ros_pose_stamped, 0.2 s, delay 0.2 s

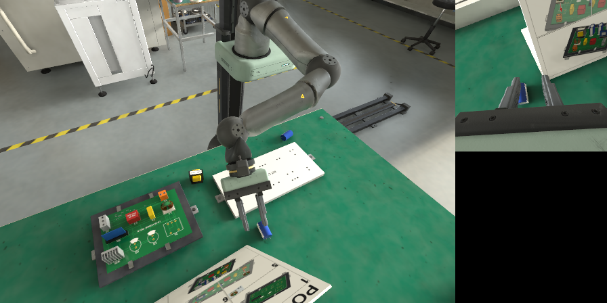R 669 -362 63, 77 -11 -63, -23 -97 -11, 35. Camera 825 -525 578, -57 31 -76, 46 89 2
pose: {position: {x: 0.6686, y: -0.3616, z: 0.0627}, orientation: {x: 0.893, y: -0.130, z: 0.431, w: 0.000}}
gripper: {position: 0.0347}

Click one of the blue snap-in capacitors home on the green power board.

pose: {position: {x: 0.6751, y: -0.3365, z: 0.0488}, orientation: {x: 0.900, y: -0.082, z: 0.427, w: -0.033}}
